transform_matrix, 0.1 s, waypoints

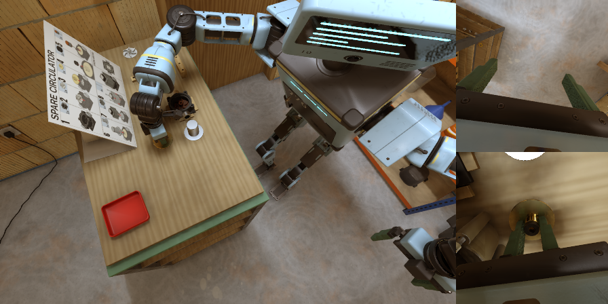R 584 -259 41, 0 0 -100, 17 99 0, 24. L 307 463 231, 0 0 -100, 0 100 0, 110. Base. Camera 646 215 838, -26 -32 -91, -81 59 3
right matrix: -0.985 0.172 -0.001 0.584 0.172 0.985 0.001 -0.259 0.002 0.000 -1.000 0.041; gripper: 0.024
left matrix: -1.000 0.000 0.002 0.307 0.000 1.000 0.000 0.463 -0.002 0.000 -1.000 0.231; gripper: 0.110
base: 0.000 0.000 0.000

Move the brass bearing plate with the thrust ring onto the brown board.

right matrix: -0.985 0.171 -0.004 0.584 0.171 0.985 0.001 -0.259 0.004 0.001 -1.000 0.041; gripper: 0.040
left matrix: -1.000 0.001 0.000 0.307 0.001 1.000 0.000 0.463 0.000 0.000 -1.000 0.231
